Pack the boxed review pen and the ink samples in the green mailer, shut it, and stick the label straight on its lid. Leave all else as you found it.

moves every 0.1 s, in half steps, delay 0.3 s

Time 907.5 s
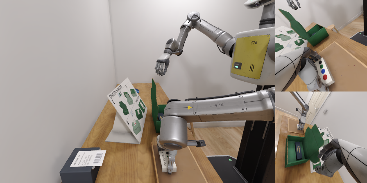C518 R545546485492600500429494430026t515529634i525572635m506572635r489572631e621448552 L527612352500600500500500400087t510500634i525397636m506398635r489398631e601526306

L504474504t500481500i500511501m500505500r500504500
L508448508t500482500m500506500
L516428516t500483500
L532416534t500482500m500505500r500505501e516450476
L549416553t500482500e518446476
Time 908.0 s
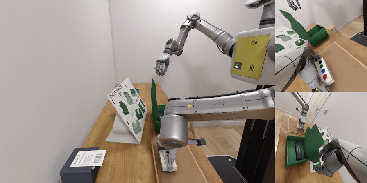C518 R545546484492600500429494430026t515529634i525572635m506572635r489572631e621448552 L527610352500600500500500400085t511498635i525397636m506396635r489397631e601525306

L565432571t500482500e520452478
L577450583500502500500t500482500r500504500e516464484
L577466593t500482500r500503500e508478492
L567472599t500482500m500504500e492486504
L547484611t500482501r500504500
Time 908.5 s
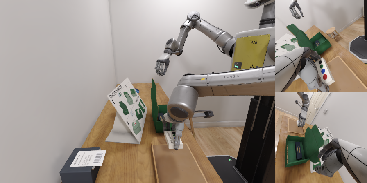C518 R545546484492600500429494430026t515529634i525572635m506572635r489572631e621448552 L537591363499600499500499400084t511498634i525398636m507397635r489398632e606512299

L527490622t499482501
L513496628t499482501
L509498628t499482500
L509500628t499482500
L509502628t499482500e435532581
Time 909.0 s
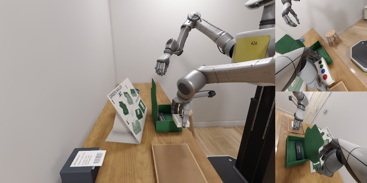C518 R545546485491600500429494430026t515529634i525572635m506572635r489572631e621448552 L551585390500600499500499400084t511499634i525398636m507397635r489398631e602509301

L505510626t499482500e439532585
L499516618t499482500
L497520590t499482500
L497514558t499482500
L498506528t499482500
